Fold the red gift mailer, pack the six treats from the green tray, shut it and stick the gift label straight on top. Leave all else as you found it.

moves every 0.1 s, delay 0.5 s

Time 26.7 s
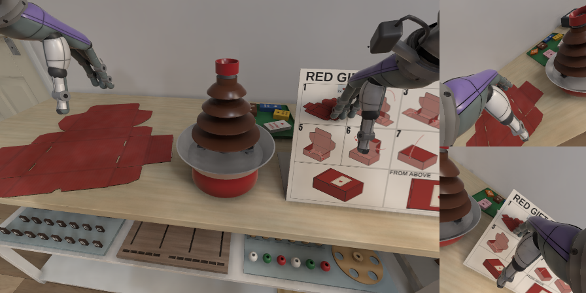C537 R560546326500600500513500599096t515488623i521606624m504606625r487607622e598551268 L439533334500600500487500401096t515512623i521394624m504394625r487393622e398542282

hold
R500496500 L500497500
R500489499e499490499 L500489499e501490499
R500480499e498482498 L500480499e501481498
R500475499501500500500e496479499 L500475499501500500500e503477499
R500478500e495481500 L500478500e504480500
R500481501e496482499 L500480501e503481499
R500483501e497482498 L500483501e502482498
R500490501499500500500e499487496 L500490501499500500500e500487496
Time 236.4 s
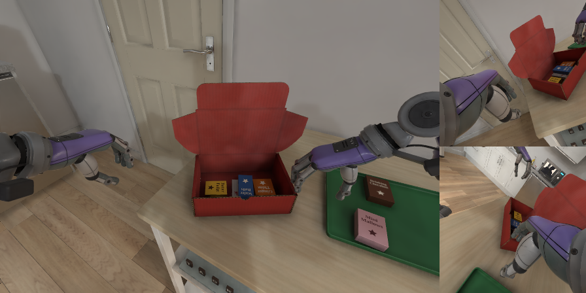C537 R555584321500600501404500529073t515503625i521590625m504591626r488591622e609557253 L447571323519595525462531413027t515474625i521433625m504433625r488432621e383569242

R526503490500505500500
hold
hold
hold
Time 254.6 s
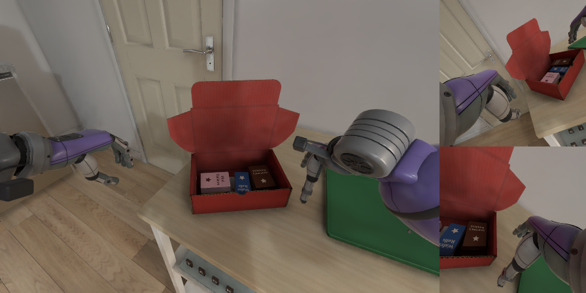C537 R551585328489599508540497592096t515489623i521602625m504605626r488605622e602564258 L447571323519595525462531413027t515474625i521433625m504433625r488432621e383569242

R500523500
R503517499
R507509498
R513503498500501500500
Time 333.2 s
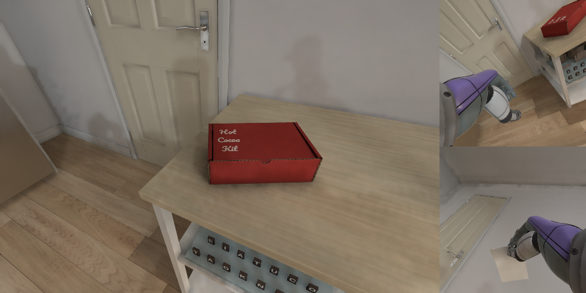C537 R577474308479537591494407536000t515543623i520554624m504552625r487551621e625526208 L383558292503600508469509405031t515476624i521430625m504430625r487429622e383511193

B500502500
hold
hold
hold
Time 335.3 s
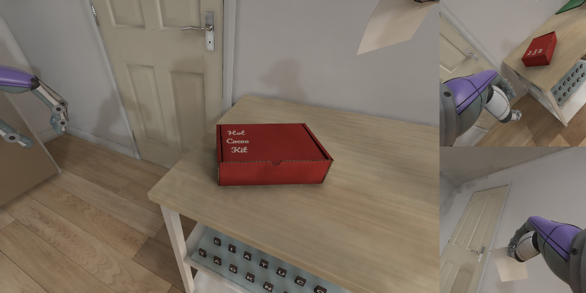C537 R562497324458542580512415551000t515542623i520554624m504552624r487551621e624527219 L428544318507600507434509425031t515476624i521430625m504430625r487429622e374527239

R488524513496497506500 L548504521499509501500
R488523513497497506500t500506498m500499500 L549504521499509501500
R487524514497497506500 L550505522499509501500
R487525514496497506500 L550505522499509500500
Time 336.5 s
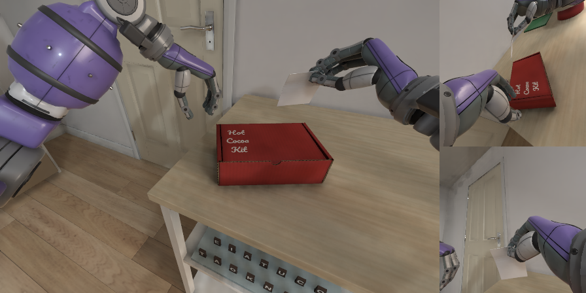C537 R545527340437540566525430567000t515542623i520554624m504552625r487551621e619541240 L489547346504600498410502456031t515476624i521430625m504430625r487429622e424542298

hold
hold
R499506498500502500500
R498511496500503500500
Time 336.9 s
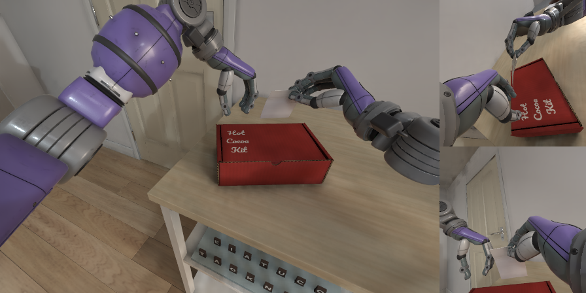C537 R539538346431538562527435571000t515542623i520554624m504552625r487551621e615549245 L510551355502600495405500469031t515476624i521430625m504430625r487429622e447536303

R498510497500502500500
R499508497
R500510492
R500513486
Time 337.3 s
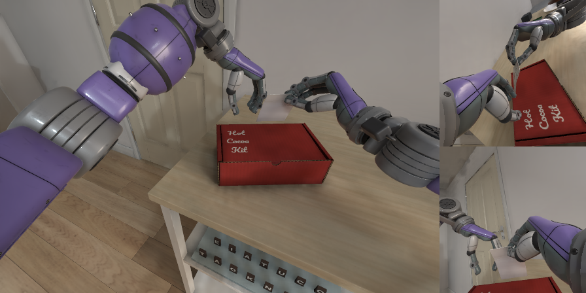C537 R538541347430537561528436572000t515542623i520554624m504552625r487551621e614550246 L515551357501600495404500471031t515476625i521430625m504430625r487429622e451535303

R500516483
R500516485
R500517488
R499518490e501508490
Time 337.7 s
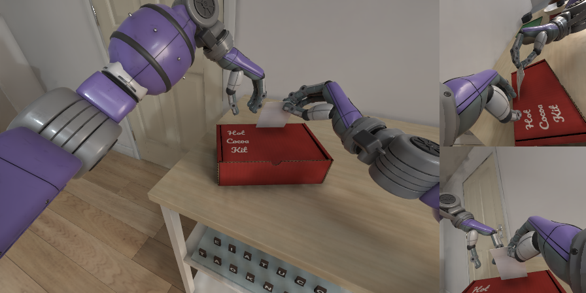C537 R537545346432537563530436571000t515542623i520554624m504552625r487551621e614554245 L515551357502600495404500471031t515476624i521430625m504430625r487429622e450535303

R500517493
R500515495
R500508498
R500502499
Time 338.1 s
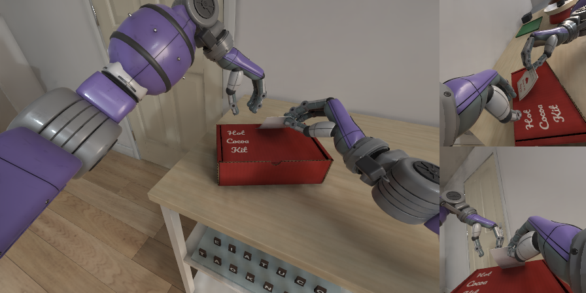C537 R537551340432537563530436571000t515542623i520554624m504552625r487551621e615558240 L515551357502600495404500471031t515476624i521430625m504430625r487429622e450535303

hold
hold
R500500501 L516505498
L532511496
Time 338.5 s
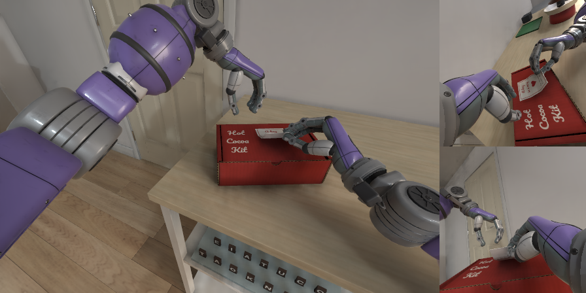C537 R537558336432537563530436571000t515542623i520554624m504552625r487551621e615562236 L515551357502600495404500471031t515476625i521430625m504430625r487429622e450535303

R501501501 L539514494
L536514495
R500500501t501506498m500497499 L525516497
L515520499e507506499
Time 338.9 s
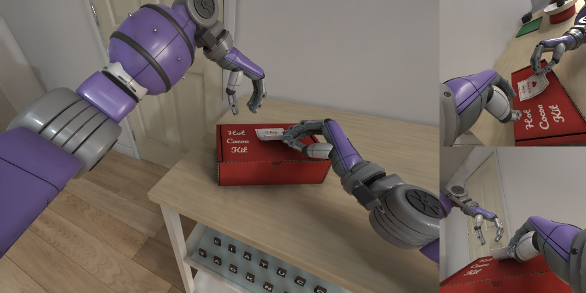C537 R537559336432537563530436571000t515542623i520553624m504552625r487551621e615562235 L515551357502600495404500471031t515476624i521430625m504430625r487429622e450535303

L506516501
L501509501
L500506500
L499506500
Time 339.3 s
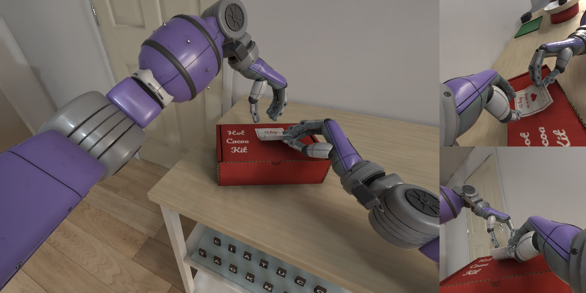C537 R537559336432537563530436571000t515542623i520553624m504552625r487551621e614562236 L530557355502600495404500471031t515476624i521430625m504430625r487429622e460536302

hold
L499503500
hold
hold
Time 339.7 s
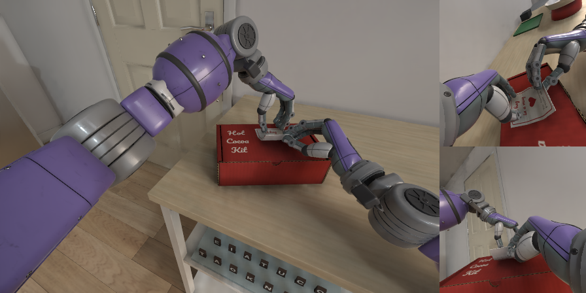C537 R537559337432537563530436571000t515542623i520553624m504552625r487551621e614562236 L534563355502600495404500471031t515476624i521430625m504430625r487429622e462539302

Rt501503499i500498499m500499499
Rt501500500i500499500m500499500
Rt500499500i500501500m500501500r500501500 Lm500499501
Rt500498500i500502500m500502500r500502500
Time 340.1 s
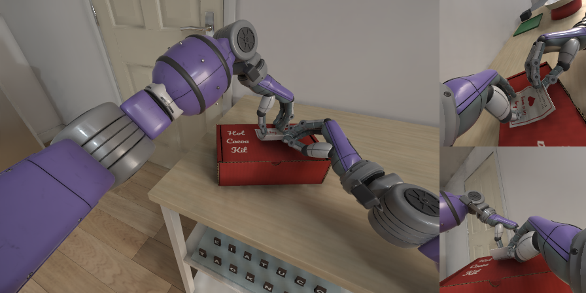C537 R537559337432537563530436571000t515542624i520553624m504552625r487551621e614562236 L534564355502600496404501471031t515476624i521430625m504430625r487429622e462539302

Rt500498500i500503500m500503500r500503500
Rt500497500i500503500m500503500r500504500
Rt500491500i500508500m500509500r500509501
Rt500489500i500506501r500509501 Lm500499502
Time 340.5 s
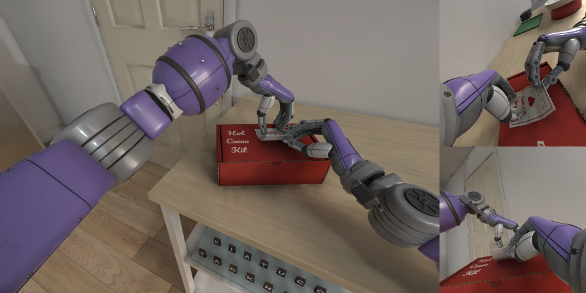C537 R537559337432537563530436571000t515541624i520554624m504552625r488551621e614562236 L534564355502600496404501471031t515476625i521430625m504430625r487429622e462540302

Rt501489500
Rt501491501
R499499499t502493501r500501500
R500499497i501500500m500501500 Lm500498501
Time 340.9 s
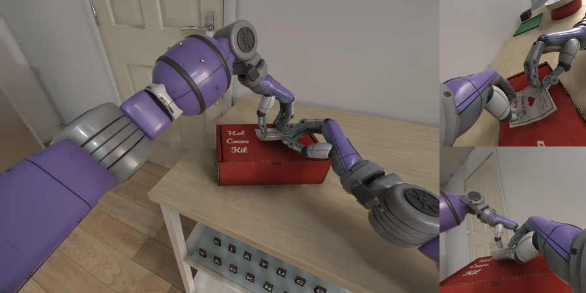C537 R537559337432537563530436571002t515539624i520557624m504555625r488555621e614562236 L534564355502600496404501471031t515476624i521430625m504430625r487429622e462540302

R501499495t503497501
R502498492t504499501 Lm499497501
R503498492t504501501
R501499495t504501501 Lm499496501
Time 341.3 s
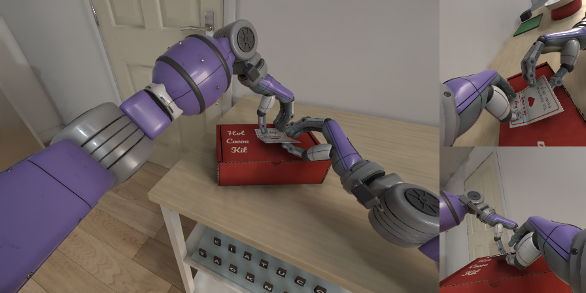C537 R538559337432537563530436571018t513530623i520563625m504562625r487563621e614562236 L534564355502600496404501471031t515476625i521430625m504431625r487429622e462539302

Rt502502500
Rt501503500
Rt500503500
Rt499503500
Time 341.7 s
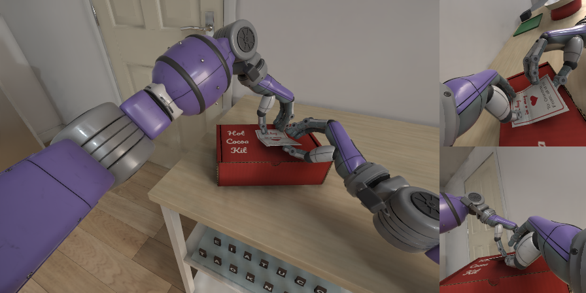C537 R538559334432537563530436571022t514526624i521563625m504563625r487563621e615562234 L534564355502600495404501471031t516476625i521430625m504431625r487429622e462539302

hold
R501501501t498501499 Lm500496502
hold
Lm500495502
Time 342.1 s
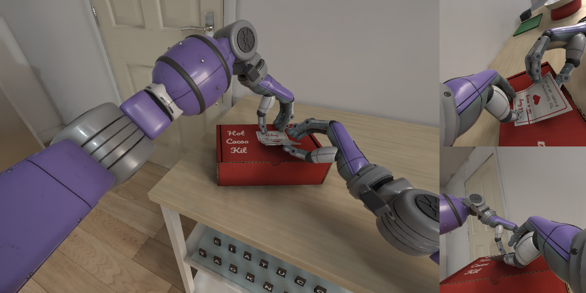C537 R538558334432537563530436571020t517528625i521563625m504563625r487563621e616561233 L534564355502600496404501471031t515476624i521430625m504431625r487429622e462540302

Rt499501500
hold
R501500499t499500500
R504499494t499500500
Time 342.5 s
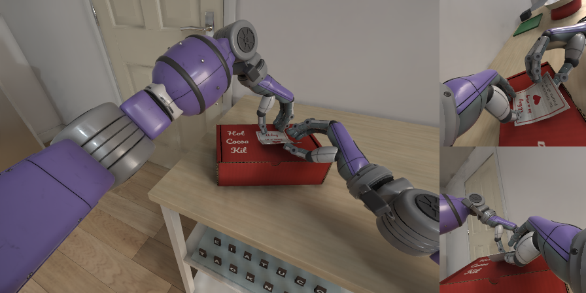C537 R538558334432537563530436571018t516530625i521563625m504563625r487563621e616561233 L534564355502600496404501471031t515476624i521430625m504431625r487429622e462540302

R507499488
R508499484 Lm500495502
R510498485
R524491491500499497500t501500500 Lm500495501
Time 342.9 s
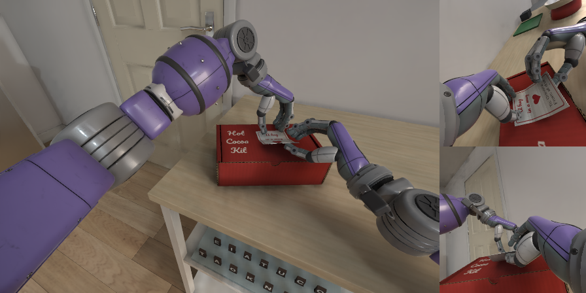C537 R539559334432537563530436571017t515531624i521563625m504563625r487563621e616561233 L534564355502600496404501471031t515476624i521430625m504431625r487429622e462540302

R539485497501497493500e514466476 L500503500
R545483505501495489500 L500504494
R546484513502494485500 L501503488
R542487517502494483500 L501504485
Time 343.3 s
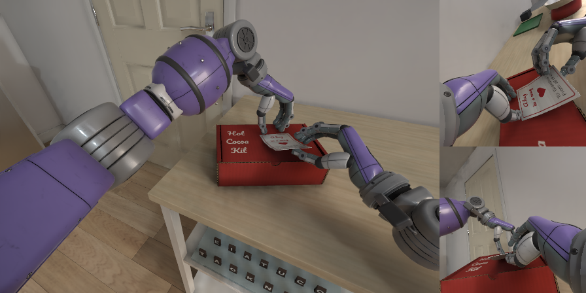C537 R541558328432537563530436571017t514531624i521563625m504563625r487563621e618559228 L534564355502600496404501471031t515476624i521430625m504430625r487429622e462539302

R538490518502494483500 L500504484m500498502
R536490519503494483500 L500504484m500499502
R533491520503494483500 L500504484m500500501
R531492521502494482500t500499500 L500505481m501501501
